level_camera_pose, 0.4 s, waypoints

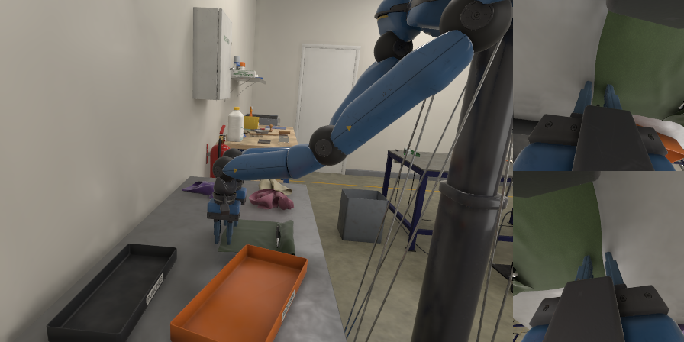R -65 455 1060, 0 100 0, -100 0 9, 26. L -79 455 922, 0 100 0, 100 0 -8, 26. Base. Camera 469, 1 24 97, 100 -5 0
R484614515500600500400500509026 L480614480500600500600500492026 B500500500

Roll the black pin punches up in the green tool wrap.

R484615515499600499400499508026 L480615480500600500600500492026
